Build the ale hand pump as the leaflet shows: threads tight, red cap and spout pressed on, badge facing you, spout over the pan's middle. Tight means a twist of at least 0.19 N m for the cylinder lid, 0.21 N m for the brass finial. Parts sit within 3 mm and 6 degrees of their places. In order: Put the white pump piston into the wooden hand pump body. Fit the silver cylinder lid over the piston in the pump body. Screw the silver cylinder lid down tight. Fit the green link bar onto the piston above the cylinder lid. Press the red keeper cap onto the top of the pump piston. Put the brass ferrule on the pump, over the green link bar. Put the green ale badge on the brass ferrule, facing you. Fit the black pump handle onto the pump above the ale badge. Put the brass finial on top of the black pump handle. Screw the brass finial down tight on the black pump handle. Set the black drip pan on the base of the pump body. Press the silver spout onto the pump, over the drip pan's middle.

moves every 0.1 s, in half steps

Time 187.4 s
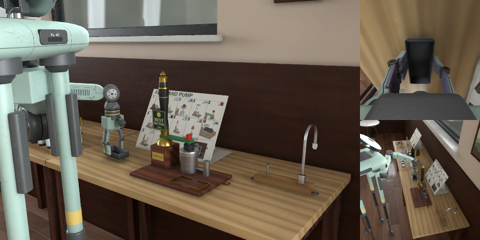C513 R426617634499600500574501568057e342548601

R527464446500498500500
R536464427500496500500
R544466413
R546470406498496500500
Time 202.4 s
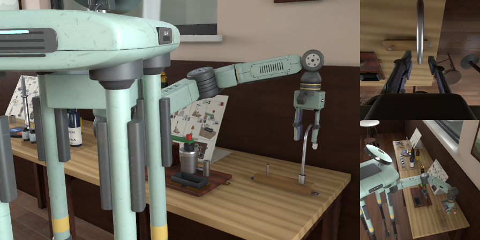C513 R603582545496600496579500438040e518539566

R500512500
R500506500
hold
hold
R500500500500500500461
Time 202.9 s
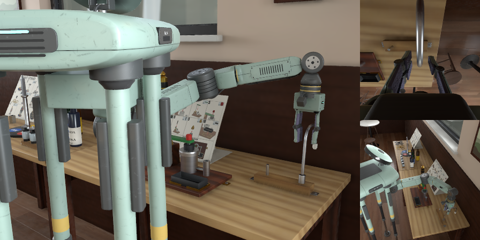C513 R603583545496600496579500438040e518540566

hold
hold
hold
hold
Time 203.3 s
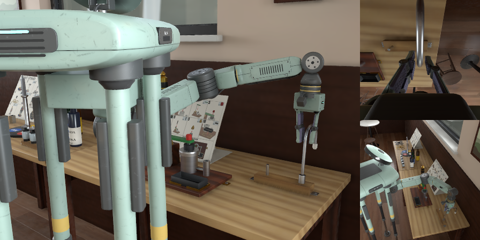C513 R603583545496600496579500438020e518540566

hold
hold
hold
hold
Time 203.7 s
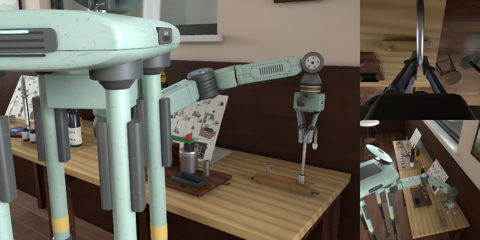C513 R603583545496600496579500438009e518540566

hold
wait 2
R498498500
R498498498502500498500
R496494496
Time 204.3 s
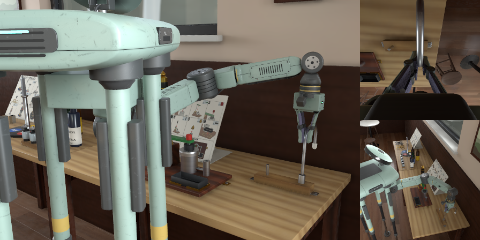C513 R602583545497600496579500438009e518540567

R495488494504500496500
R495478492504500496500
R495468492504500496500
R497458494
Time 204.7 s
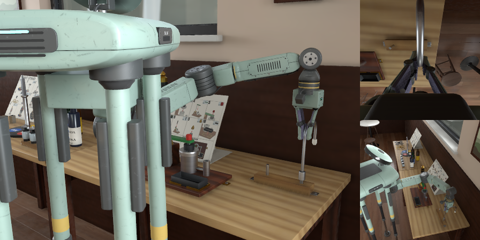C513 R601579543499600499579500438009e517537567

R496450498502500498500
R496446500502498498500
R496444502502496500500
R490450503500488500500
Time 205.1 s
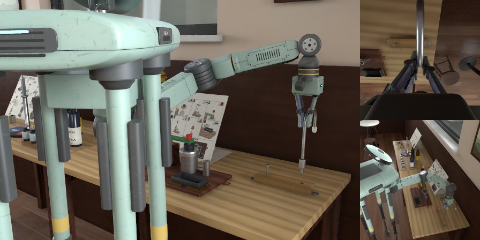C513 R601568543500600500580500439009e516531565

R479456506500478500500
R469464511500466500500
R461470515500456500500
R452476518500448500500
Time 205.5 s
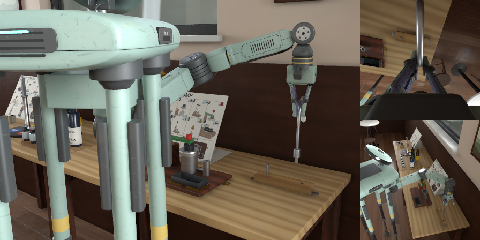C513 R595560545501600500591500459009e511527567

R446478519500442500500
R446480519500440502500
R446480519500438502500
R444480519500438500500
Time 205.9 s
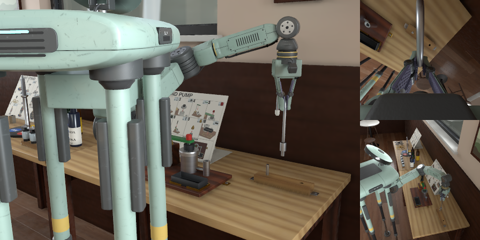C513 R583555549500600501600500502009e500522573

R444480519498440500500
R446480519498440502500
R448480520500440502500e452486516
R446480519500440502500e454496520
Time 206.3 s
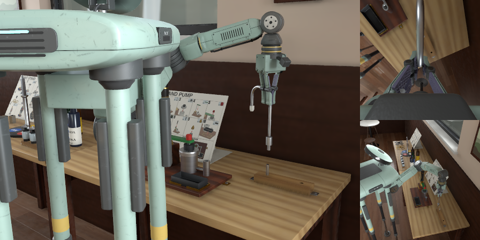C513 R572551553500600500589500545009e489517577

R444482519500440500500e448492518
R446482519500440500500e447486511
R446482519500438502500e453498514
R446488519500440502500e454502516
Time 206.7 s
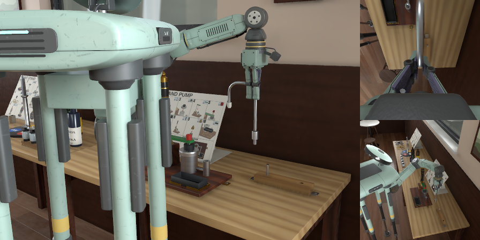C513 R560547557500600500560499580009e478516580

R448496520500440502500
R448504518500440500500e447500513
R448512518500440500500e450514518
R448522520500440502500e445510513
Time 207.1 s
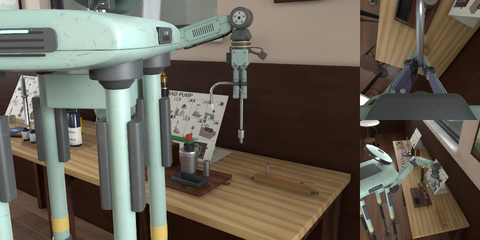C513 R548548561501600501520499598009e466517584

R450526518498440502500e439498505
R450528518500438500500e443510509
R450528518500440500500e448524516
R448528520500440502500e443514507
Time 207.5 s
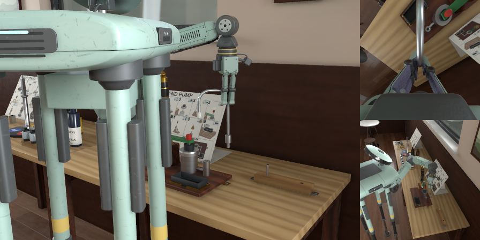C513 R538554565501600500476500597009e454520586

R450526518500440502500
R450526516500442500500
R454526516500446500500e446510499
R461522515498452500500e463526509
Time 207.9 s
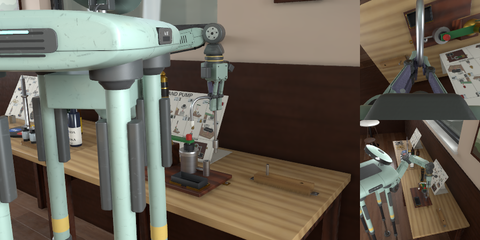C513 R527560568500600500438500578009e441520585

R469518511498460502500e469520505
R477512508500474502500e476506498
R486506505502484502500
R494502501500492500500
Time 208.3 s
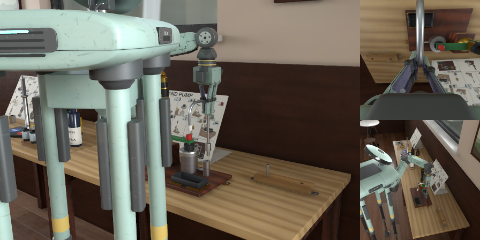C513 R522563570500600500422500563009e435522585

hold
R500500500
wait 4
R500500500
R500502500
R498506500
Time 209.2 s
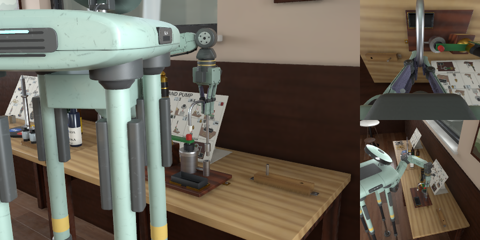C513 R522563570500600500422500562009e435522585

R496508500500498500500
R496508500
R498508502500498500500
R498510502500498500500
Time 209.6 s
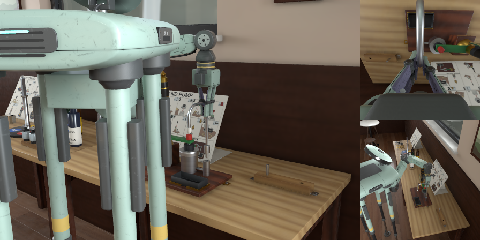C513 R521565570500600500421500562009e434523585

R496510502
R496510500
R498510500500498500500
R500510500
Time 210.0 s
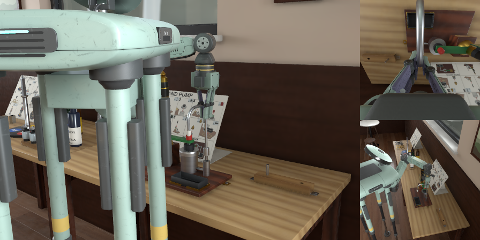C513 R520567570500600500420500561009e433524585

R500508500
R500508500
R500506500
R500504500
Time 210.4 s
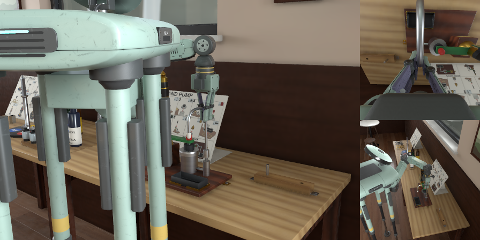C513 R520569570500600500420500560009e433525586

hold
hold
R500504500
R500508500
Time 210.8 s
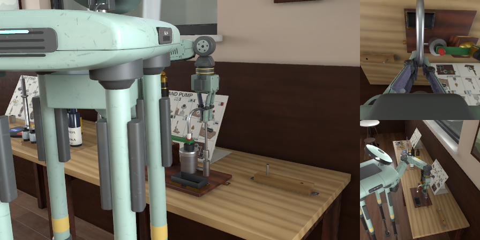C513 R520570570500600500420500560009e433525586

R500512500
R500516500
R500516500
R500514500
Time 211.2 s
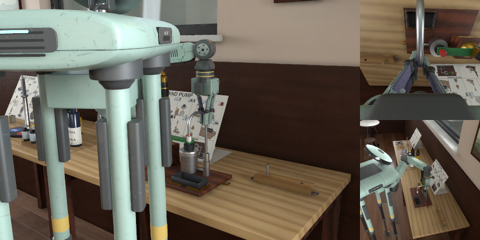C513 R521572570500600500420500560009e433526586

R500516500
R500520500
R500522500
hold
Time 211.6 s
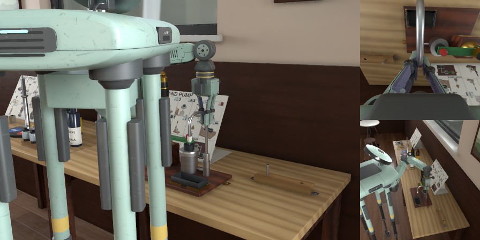C513 R521573570501600501420500560009e433526586

R496522498
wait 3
R496516498
R496512498
R496508498
R496502498
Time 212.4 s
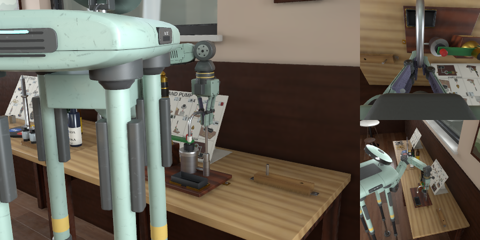C513 R521573570501600501420500560009e433526586

R496498498
R496496498
R496494498
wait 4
R498498500500500500500
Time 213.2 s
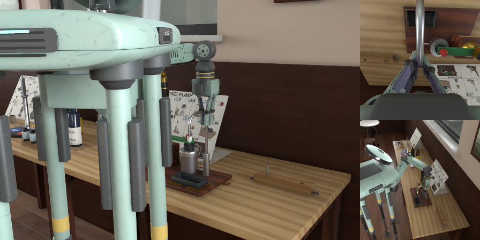C513 R521573570501600501420500560009e433526586

hold
hold
hold
R500500500
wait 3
R500500500500500500523
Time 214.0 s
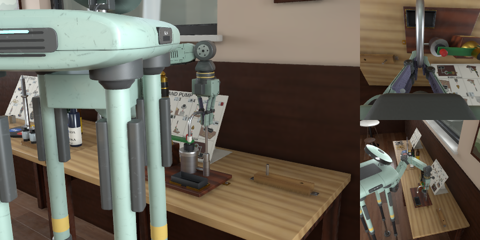C513 R521573570500600501420500560009e433526586

hold
hold
hold
hold
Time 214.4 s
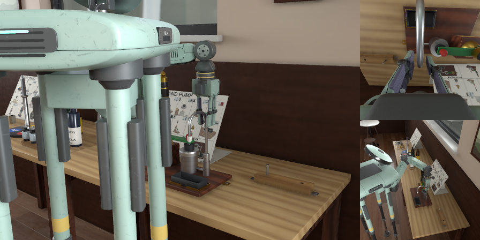C513 R521573570500600501420500560032e433526586

hold
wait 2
R498492500
R496484500
R496476500
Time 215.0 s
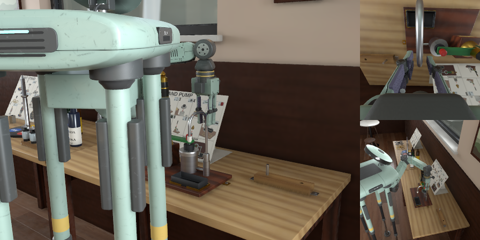C513 R521571570501600500420500560032e433525586

R498468500
R498458498
R498450496
R495442494
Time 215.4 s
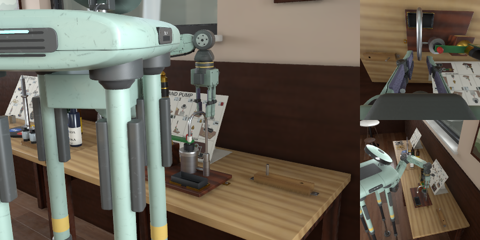C513 R520563570501600501420500560032e433522584

R493438489
R489438485
R487444485
R485452483
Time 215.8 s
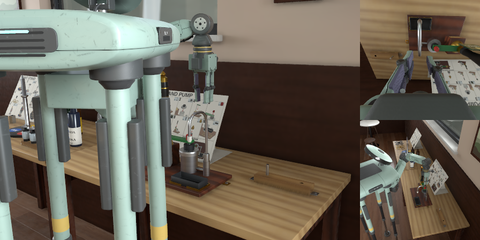C513 R518550567501600501420500560032e433516581

R487462485
R491474489
R495484494
R496492496
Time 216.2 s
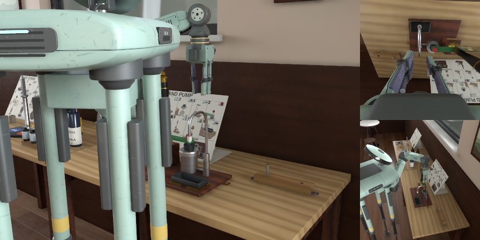C513 R516544565501600501420500560032e432513579

hold
hold
hold
hold
R500500500498500500500
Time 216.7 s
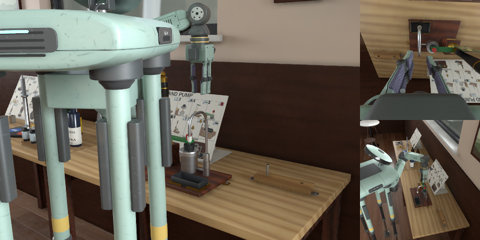C513 R516543564500600500420500560032e432513579

hold
hold
hold
hold
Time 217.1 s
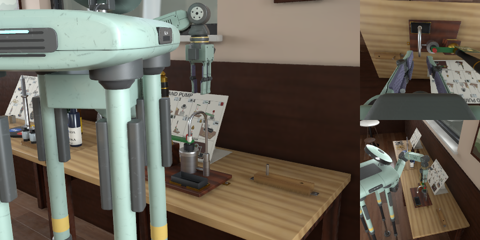C513 R516543564501600500420501560032e432513579

hold
hold
hold
hold
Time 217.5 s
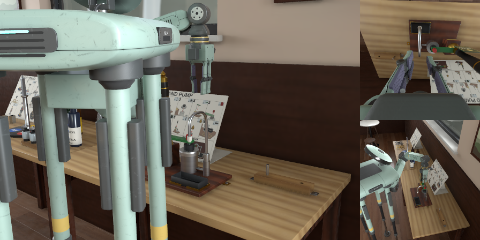C513 R516543564501600500420501560032e432513579

done
